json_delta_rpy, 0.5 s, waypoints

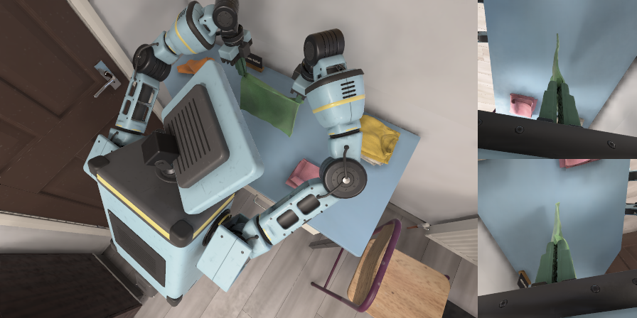R 554 -165 1132, 0 14 -99, -100 1 0, 3. L 555 66 1129, 1 -14 -99, 100 0 1, 4. Base. Camera 99 -324 1746, 26 30 -92, 58 -81 -10

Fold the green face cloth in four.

{"right": {"position": {"x": -0.3, "y": 0.1, "z": -0.2}, "rotation": {"roll": 0.0, "pitch": 0.0, "yaw": -0.1}, "grip": 0.04}, "left": {"position": {"x": 0.0, "y": 0.1, "z": 0.1}, "rotation": {"roll": 0.0, "pitch": 0.0, "yaw": -0.1}, "grip": 0.05}, "base": {"forward": 0.0, "left": 0.1, "turn_left": 0.0}}
